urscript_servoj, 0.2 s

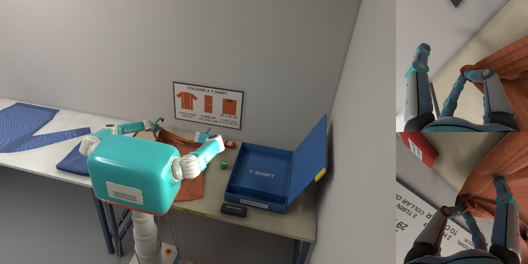R joints 76 27 -97 56 33 -38 -3, 718 -172 81, 79 -1 -62, 0 100 -1, 0, tips 0 -5 124, 75 0 122, 0 8 123, -75 0 122. L joints 64 28 -67 50 -151 37 -31, 740 220 83, 79 -1 -62, -1 -100 1, 0, tips 0 14 120, 76 0 122, 0 5 121, -76 0 122. Torso joints 484. Base. Camera -1059 -691 1456, 77 26 -58, 31 -95 -1
servoj([1.3311, 0.4762, -1.6895, 0.9854, 0.5750, -0.6642, -0.0519]) # right
rq_move(255) # right
set_thumb([0.000, -0.005, 0.124]) # right
set_index([0.075, 0.000, 0.122]) # right
set_middle([0.000, 0.008, 0.123]) # right
set_ring([-0.075, 0.000, 0.122]) # right
servoj([1.1123, 0.4922, -1.1770, 0.8746, -2.6271, 0.6429, -0.5344]) # left
rq_move(255) # left
set_thumb([0.000, 0.014, 0.120]) # left
set_index([0.076, 0.000, 0.122]) # left
set_middle([0.000, 0.005, 0.121]) # left
set_ring([-0.076, 0.000, 0.122]) # left
set_torso([0.484])
set_base([0.000, 0.000, 0.0000])

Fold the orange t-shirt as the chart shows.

servoj([1.3804, 0.5263, -1.6845, 1.0680, 0.6106, -0.7044, -0.0663]) # right
set_thumb([0.000, 0.026, 0.098]) # right
set_middle([0.000, -0.029, 0.088]) # right
servoj([1.1422, 0.5465, -1.1759, 0.9693, -2.5995, 0.7057, -0.5306]) # left
set_thumb([0.000, -0.009, 0.105]) # left
set_middle([0.000, 0.036, 0.086]) # left
set_torso([0.459])
